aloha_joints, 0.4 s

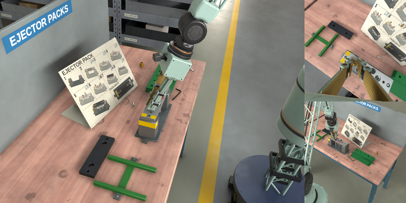R joints 65 41 114 3 5 -3, 371 -741 143, 15 -31 -94, -91 -42 -1, 16. Torso joints 234. Camera 1184 -546 821, -76 -18 -63, -28 96 6
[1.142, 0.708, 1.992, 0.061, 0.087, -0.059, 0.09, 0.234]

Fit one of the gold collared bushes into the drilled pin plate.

[1.142, 0.710, 1.991, 0.069, 0.089, -0.067, 0.18, 0.234]
